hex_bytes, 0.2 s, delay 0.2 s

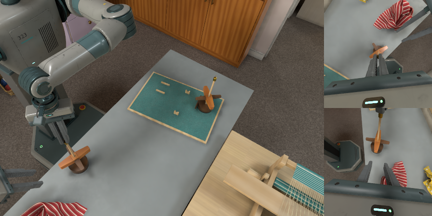R -400 857 283, 42 83 37, 66 0 -75, 44. L -299 765 393, 4 99 -15, -96 0 -29, 7. Base. Camera 998, 5 82 58, 100 -6 0

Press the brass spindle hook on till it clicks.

7FD805802800800800A8480B7FE7C1800800800FFC800800800
